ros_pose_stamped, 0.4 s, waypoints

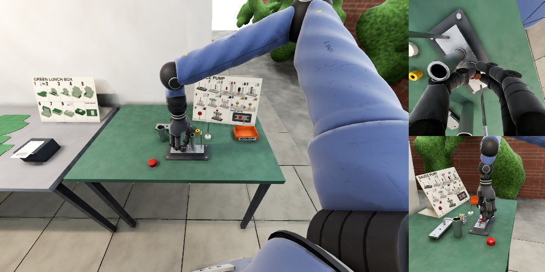R 659 -117 70, 0 0 -100, -57 82 0, 2, tips 0 -14 176, 15 6 175, -15 16 179. Camera 135 -35 609, 69 -26 -67, -36 -93 0
pose: {position: {x: 0.6594, y: -0.1168, z: 0.0698}, orientation: {x: -0.298, y: 0.955, z: 0.000, w: 0.000}}
gripper: {position: 0.0022}
thumb: {thumb_x: 0.0000, thumb_y: -0.0141, thumb_z: 0.1762}
index: {index_x: 0.0152, index_y: 0.0055, index_z: 0.1755}
middle: {middle_x: -0.0152, middle_y: 0.0155, middle_z: 0.1791}

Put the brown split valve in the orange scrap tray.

pose: {position: {x: 0.6598, y: -0.1167, z: 0.0926}, orientation: {x: -0.300, y: 0.954, z: 0.000, w: 0.000}}
gripper: {position: 0.0000}
thumb: {thumb_x: 0.0000, thumb_y: -0.0121, thumb_z: 0.1762}
index: {index_x: 0.0152, index_y: 0.0085, index_z: 0.1775}
middle: {middle_x: -0.0152, middle_y: 0.0079, middle_z: 0.1760}
